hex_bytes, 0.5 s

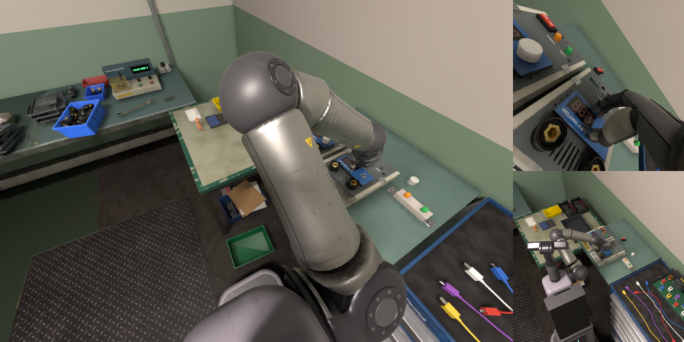R 320 436 333, 0 100 1, 88 0 47, 26, tips 13 23 103, 20 62 105, 5 61 105, -9 34 53. Base. Head -26 54. Camera 503, 0 81 59, 100 0 0

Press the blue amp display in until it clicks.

8077F6730800800800D737FA82A7F97FE7CA8037FF7C67FF800807808800800800800800
